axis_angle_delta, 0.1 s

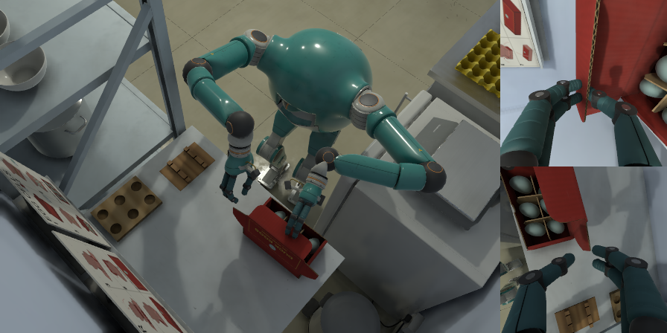R 609 60 219, 38 26 -89, 90 -31 29, 25, tips 0 -22 146, 12 21 147, -12 21 147. L 611 250 201, 94 12 -33, -33 3 -94, 0, tips 0 8 145, 12 -10 146, -12 -8 147. Base. Camera 1022 332 1376, -39 -23 -89, -56 83 4

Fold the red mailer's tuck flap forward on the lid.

right position: 0.0 0.0 0.0; gripper: 2.6; thumb: 0.0 0.0 0.0; index: 0.0 0.1 0.0; middle: 0.0 0.0 0.0
left position: 0.4 0.0 1.5; rotation: 0.14 0.99 0.00 9.9; gripper: 0.5; thumb: 0.0 0.2 -0.1; index: 0.0 -0.4 0.0; middle: 0.0 -0.4 0.0
base: 0.0 0.0 0.0
